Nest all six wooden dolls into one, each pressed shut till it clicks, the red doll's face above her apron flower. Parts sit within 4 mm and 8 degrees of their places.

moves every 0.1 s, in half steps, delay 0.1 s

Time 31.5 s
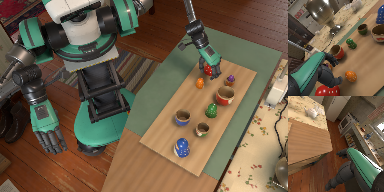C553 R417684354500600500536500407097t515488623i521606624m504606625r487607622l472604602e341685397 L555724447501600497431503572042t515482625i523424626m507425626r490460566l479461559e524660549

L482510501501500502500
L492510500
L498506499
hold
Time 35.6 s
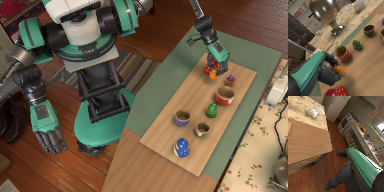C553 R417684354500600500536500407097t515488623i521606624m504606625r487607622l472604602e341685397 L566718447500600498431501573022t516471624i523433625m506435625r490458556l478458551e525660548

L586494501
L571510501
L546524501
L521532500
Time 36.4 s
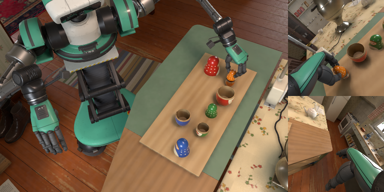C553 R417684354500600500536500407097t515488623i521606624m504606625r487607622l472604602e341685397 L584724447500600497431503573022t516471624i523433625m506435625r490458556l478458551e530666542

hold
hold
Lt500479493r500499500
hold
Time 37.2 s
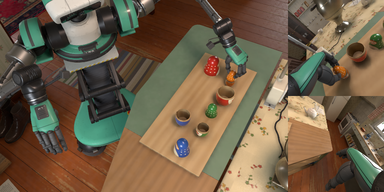C553 R417684354500600500536500407097t515488623i521606624m504606625r487607622l472604602e341685397 L584724447500600496431503573022t515471624i523433625m506434625r490457556l478458551e530666542

L498508501
L500510500
L500512500
L500512500
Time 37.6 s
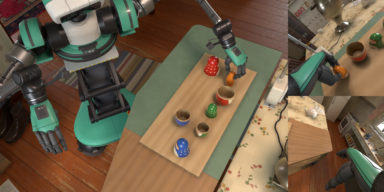C553 R417684354500600500536500407097t515488623i521606624m504606625r487607622l472604602e341685397 L584727447500600495431504573022t515471624i523433625m506434625r490457556l478458551e530666542

L500512500
L498514501
L500518500
L501522502
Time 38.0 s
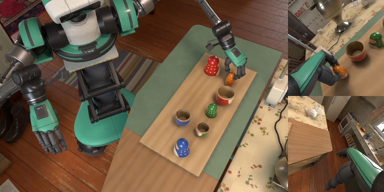C553 R416684355500600500536500407097t515488623i521606624m504606625r487607622l472604602e341685397 L584728447500600494431504573022t515471624i523434625m506434625r490457556l478458551e530666542

L502502499500500500500
L500500500
hold
hold
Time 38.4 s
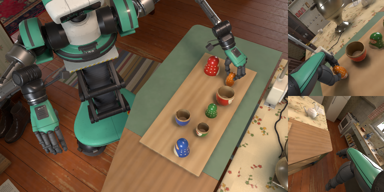C553 R417684354500600500536500407097t515488623i521606624m504606625r487607622l472604602e341685397 L585728447501600494431505572022t514471624i523434625m506435625r490457556l478458551e530666542

hold
hold
L501500502502500501500
L501488502
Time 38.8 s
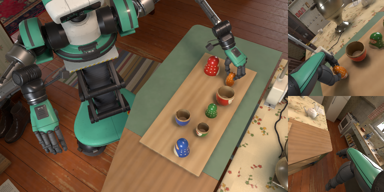C553 R417684354500600500536500407097t515488623i521606624m504606625r487607622l472604602e341685397 L584727447501600494431505572022t514471624i523434625m506435625r490457556l478458551e530666542

L500474500
L500452500
L498438499
L490426486
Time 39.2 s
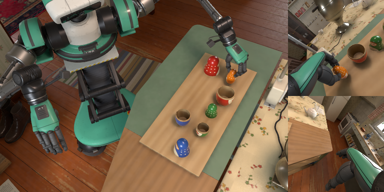C553 R417684354500600500536500407097t515488623i521606624m504606625r487607622l472604602e341685397 L585721447500600495431504572022t514471624i523434625m506434625r490457556l478458551e530665542

L480422468
L464436442t502479494i499512496m500510497
L452454423
L444474410498500501500
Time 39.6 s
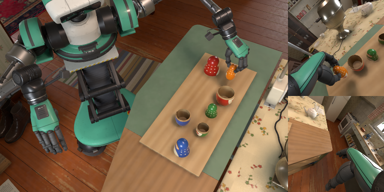C553 R417684355500600500536500407097t515488623i521606624m504606625r487607622l472604602e341685397 L579706439500600495431504573022t514471624i524434625m506435625r490457556l478458551e532667539

L443486407498500499500
L441498407
L441502407t503478493
L440508405e514562400
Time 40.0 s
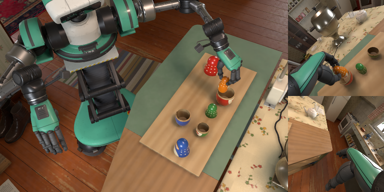C553 R417684354500600500536500407097t515488623i521606624m504606625r487607622l472604602e341685397 L566704419500600494431504572022t514471624i524435625m506435625r490457556l478458551e539680523

L440512405
L439514408
L440518412498502499500
L447520422
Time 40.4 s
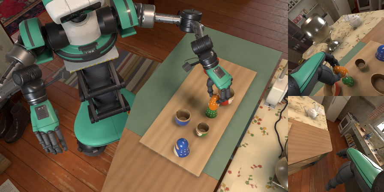C553 R417684354500600500536500407097t515488623i521606624m504606625r487607622l472604602e341685397 L554707399500600494431504572022t515471624i524435625m506435625r490457556l478458551e540691501

L458518436
L468516449
L476514461
L482514476
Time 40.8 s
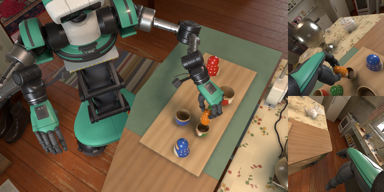C553 R417684354500600500536500407097t515488623i521606624m504606625r487607622l472604602e341685397 L545711386501600493432505573022t515471624i524435625m506435625r490457556l478458551e537696487

L490510486
L496508495
hold
L501502502
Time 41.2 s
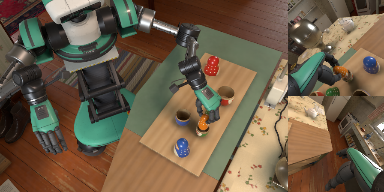C553 R417684354500600500536500407097t515488623i521606624m504606625r487607622l472604602e341685397 L543713383501600493432505573022t515471624i524435625m506435625r490457556l478458551e536697483

hold
hold
Lt504478492i497511496
hold
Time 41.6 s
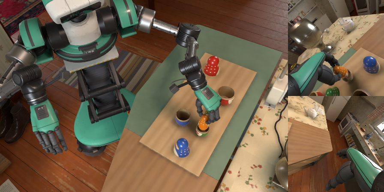C553 R417684354500600500536500407097t515488623i521606624m504606625r487607622l472604602e341685397 L543713383501600493432505573022t515471624i524434625m506435625r490457556l478458551e536698484

hold
hold
Lt500479493
hold
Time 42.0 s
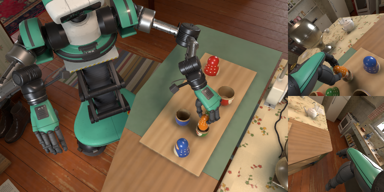C553 R417684354500600500536500407097t515488623i521606624m504606625r487607622l472604602e341685397 L543713383501600493432505573022t518471624i523433625m506435625r490457556l478458551e536698484

L500500500501500498500
L500504500505500496500
L498516501507500496500
L498530501508500493500
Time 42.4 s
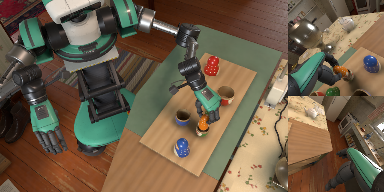C553 R417684354500600500536500407097t515488623i521606624m504606625r487607622l472604602e341685397 L544714383502600495432505573022t517471624i523433625m506435625r490457556l478458551e535698483

L498540501
L500542500t499479493
L501538502
L499528502
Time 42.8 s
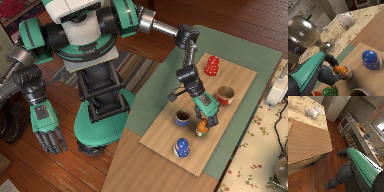C553 R417684354500600500536500407097t515488623i521606624m504606625r487607622l472604602e341685397 L544722383505600498432504573022t516471624i523433625m506435625r490457556l478458551e535700483

L498516501
L500510500
hold
hold
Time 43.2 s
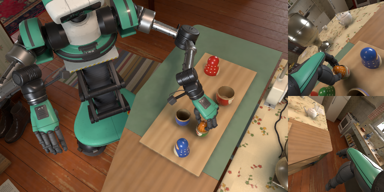C553 R417684354500600500536500407097t515488623i521606624m504606625r487607622l472604602e341685397 L543726383505600498432505573022t516471624i523433625m506435625r490457556l478458551e535701484

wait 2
L500500500t499484495i499509498m500507497
Lt500495499i500503499m500503499
Lt500501500i500499500m500499500
Lt500501500i500499500m500499500
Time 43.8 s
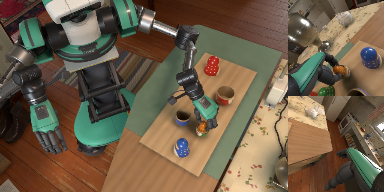C553 R417684354500600500536500407097t515488623i521606624m504606625r487607622l472604602e341685397 L544726383505600498432505573023t515472624i523433625m506435625r490457556l478458551e535701484

Lt500501500i500498500m500498500
Lt500502500i500498500m500498500
Lt500505500i500495500m500495500r500501501l500501501
Li500495500r500500503l501503503
Li500497500r500501504l501503504
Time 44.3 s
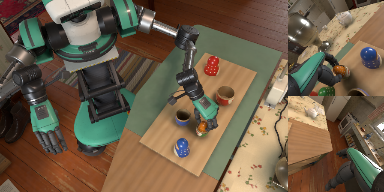C553 R417684354500600500536500407097t515488623i521606624m504606625r487607622l472604602e341685397 L544726383505600498432505573032t515476624i523428625m506430625r490458557l478458551e535702484

Li500501500r500503504l501501505
L500496500t500503500i500499501m500497500r500502506l500500504
L500486500t500508500i501494501m500492500l500500502
L501474504l500500502
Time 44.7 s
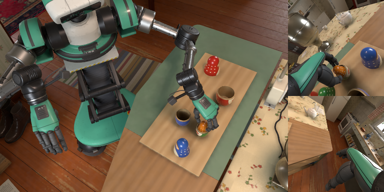C553 R417684354500600500536500407097t515488623i521606624m504606625r487607622l472604602e341685397 L544726383505600498432505573038t515479624i523426625m506427625r490460563l478460557e535701484

L507470517501502502500r500500502l500500502
L518472532501506502500e514480531
L531480555501508504500e520476561
L540490571501510504500l501500501
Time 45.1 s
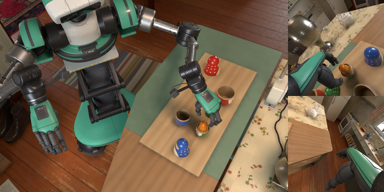C553 R417684354500600500536500407097t515488623i521606624m504606625r487607622l472604602e341685397 L546720388504600498434504575050t515486624i524421626m506420625r490460566l478461559e536699487

L541500573501512504500
L538502564499510504500
L530506551499508504500
L522508539501506504500
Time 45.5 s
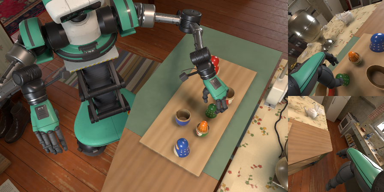C553 R417684354500600500536500407097t515488623i521606624m504606625r487607622l472604602e341685397 L555720402501600498439502580050t515486624i524421626m506420625r490460566l479461559e540694504

L514508525501504502500
L508510512
L504510505
L501506502
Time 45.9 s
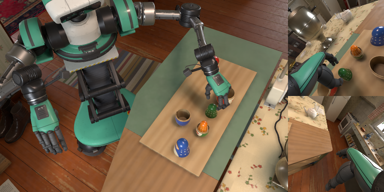C553 R417684354500600500536500407097t515488623i521606624m504606625r487607622l472604602e341685397 L557722407500600498442501581050t515486624i524421626m506420625r490460566l479461559e540691511

hold
hold
hold
L500510500
L500522500
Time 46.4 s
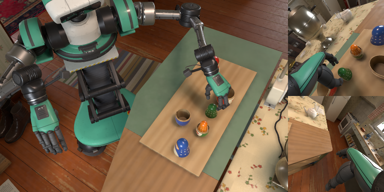C553 R417684354500600500536500407097t515488623i521606624m504606625r487607622l472604602e341685397 L557723407500600499442501581050t515486624i524421626m506420625r490460566l479461559e540691512

L500536500
L500538500
L499534502
L499524502t500497500i500504500m500503500
